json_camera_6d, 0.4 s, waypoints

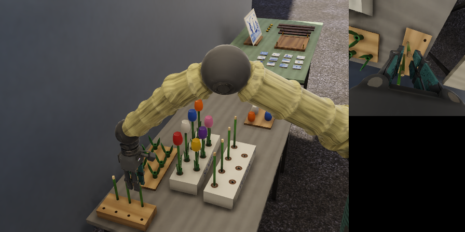R -144 247 1298, 5 85 53, -38 51 -77, 25. Base. Camera 1043, -5 -85 -53
{"arm": {"position": [-0.144, 0.247, 1.298], "rotation": [0.922, 0.161, -0.352, -0.384, 0.507, -0.772], "gripper": 0.025}, "base": [0.000, 0.000, 0.000]}

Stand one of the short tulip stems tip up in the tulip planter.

{"arm": {"position": [-0.142, 0.273, 1.314], "rotation": [0.922, 0.162, -0.352, -0.384, 0.506, -0.772], "gripper": 0.025}, "base": [0.000, 0.000, 0.000]}
